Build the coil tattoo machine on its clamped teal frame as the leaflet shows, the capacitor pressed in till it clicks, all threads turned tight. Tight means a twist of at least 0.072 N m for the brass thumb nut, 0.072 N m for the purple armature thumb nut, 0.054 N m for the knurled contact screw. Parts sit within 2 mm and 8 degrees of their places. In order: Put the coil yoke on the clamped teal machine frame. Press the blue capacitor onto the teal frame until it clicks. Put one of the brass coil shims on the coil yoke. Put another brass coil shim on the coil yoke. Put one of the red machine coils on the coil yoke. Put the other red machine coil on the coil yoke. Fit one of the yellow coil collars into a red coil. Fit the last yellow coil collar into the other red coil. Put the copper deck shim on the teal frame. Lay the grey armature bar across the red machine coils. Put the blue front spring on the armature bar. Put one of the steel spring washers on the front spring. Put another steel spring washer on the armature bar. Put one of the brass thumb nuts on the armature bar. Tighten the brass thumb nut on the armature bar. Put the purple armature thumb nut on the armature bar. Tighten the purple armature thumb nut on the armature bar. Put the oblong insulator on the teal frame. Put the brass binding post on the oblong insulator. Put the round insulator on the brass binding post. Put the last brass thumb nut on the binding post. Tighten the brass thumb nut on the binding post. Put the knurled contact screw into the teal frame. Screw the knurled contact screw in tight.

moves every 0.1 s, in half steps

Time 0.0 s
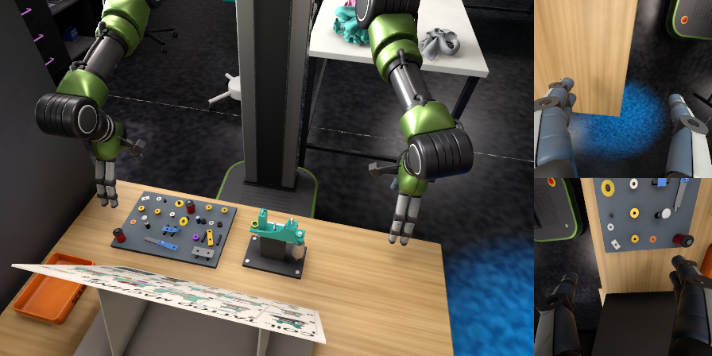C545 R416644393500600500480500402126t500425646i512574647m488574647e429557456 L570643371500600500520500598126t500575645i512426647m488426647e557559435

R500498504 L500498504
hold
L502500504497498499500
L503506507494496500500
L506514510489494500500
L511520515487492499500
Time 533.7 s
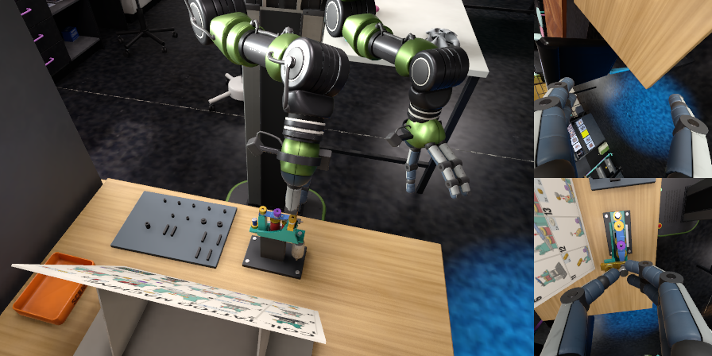C545 R512616353500600506512494599007t500487645i512510646m488512647e472570441 L584628372521572434479569569126t500575645i512426647m488426647e550583479

R500500500497422497500t500499500i500496500m500495500
Ri500495500m500494500
R499500503t500502499i500499499m500498499
R499500503500526500500t500506498i500497498m500496497
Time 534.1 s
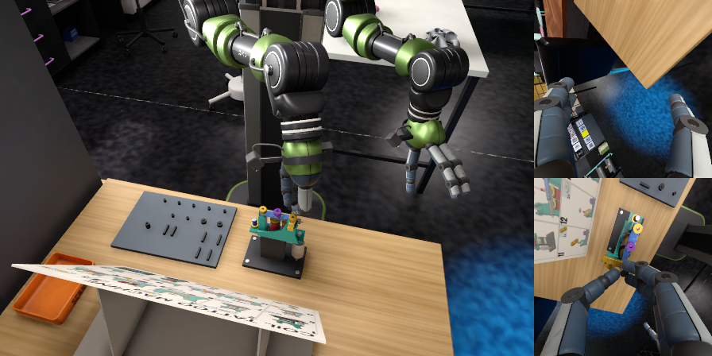C545 R512616352499600505478495597004t500487645i512506647m488509648e469572443 L584628372521572434479569569126t500575645i512426647m488426647e550583479

R496500502500574500500t500509496i500496497m500494496
R494500502500616500500t500505498i500498499m500496498
R495500504500640500500
R495500504498650501500t500505499m500496499
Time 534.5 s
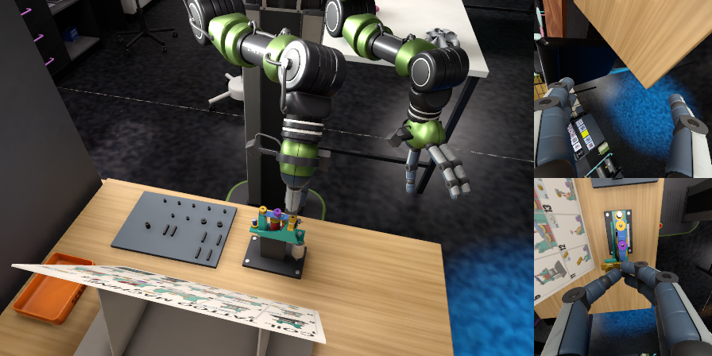C545 R512616352501600506521494598000t500490644i512505645m488508646e473569440 L584628372521572434479569569126t500575645i512426647m488426647e550583479

R495500504498652501500t500506498i500498499m500495498
R496498506498654501500t500507497
R496498506500654500500
R496498506501626502500t500505498m500496498
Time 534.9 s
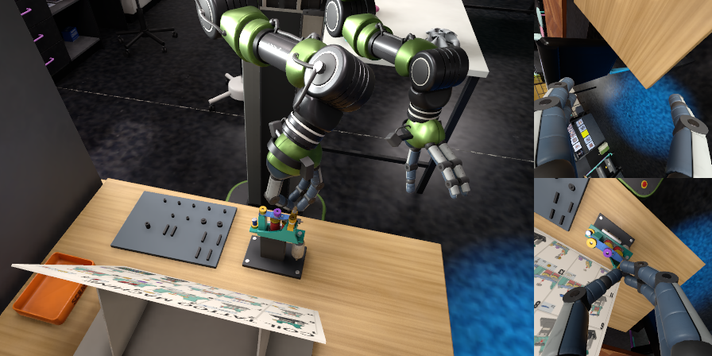C545 R512616353506600501593494536000t500490644i512505645m488508646e479562432 L584628372521572434479569569126t500575645i512426647m488426647e550583479

R497498503501578502500t500501500i500503501m500500499
R499496503501534502500t500495501i500508501m500505500
R499496503t500493502i500510502m500507501
R501494502500474500500t500493501i500511502m500507501
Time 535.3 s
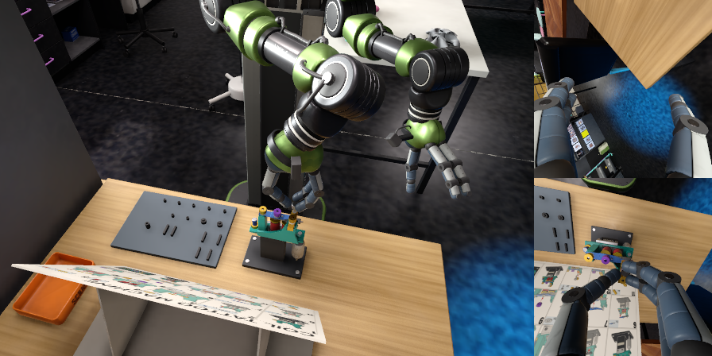C545 R511616353505600499600495502006t500487645i512509645m488511646e481557428 L584628372521572434479569569126t500575645i512426647m488426647e550583479

R500496500502426499500t500496501
R500498500500384500500t500499500i500502500m500502500
R498498501500360500500
R498498501498350501500i500499500m500499500
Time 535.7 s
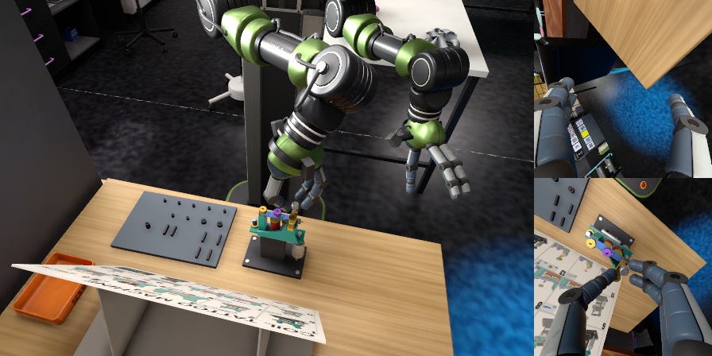C545 R512616353505600503585494553015t500484646i512516646m488516646e478563434 L584628372521572434479569569126t500575645i512426647m488426647e550583479

R500498500498348501500
R500500500498346501500t500505500i500495500m500496500
R502500499497346499500m500496500
R500502500497374499500t500505500i500495500m500496500
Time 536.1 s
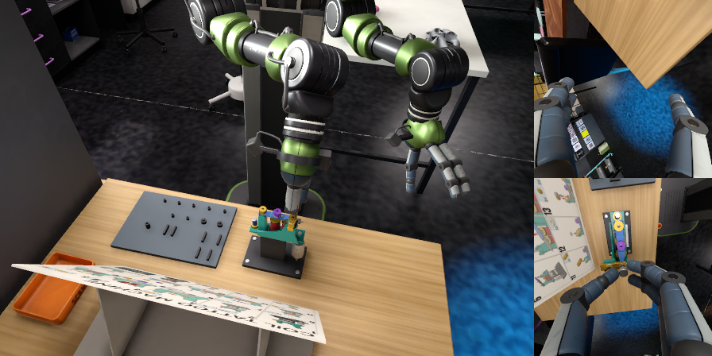C545 R512616353501600506523494597011t500486646i512514647m488514646e472570441 L584628372521572434479569569126t500575645i512426647m488426647e550583479

R500500500497422497500t500501500i500495500m500496500
Ri500495500m500496500
R499500503t500499500i500495500m500501500
R499500503500526500500t500502500i500499500m500499500
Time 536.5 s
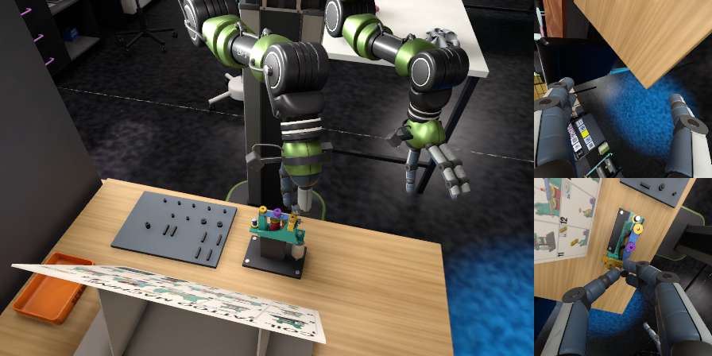C545 R512616352499600505478495597005t500487646i512507647m488510647e469572443 L584628372521572434479569569126t500575645i512426647m488426647e550583479

R497500503500574500500t500506498i500498499m500497499
R497500503500616500500t500508497i500497498m500495498
R495500504498642501500
R495498504498650501500m500496498
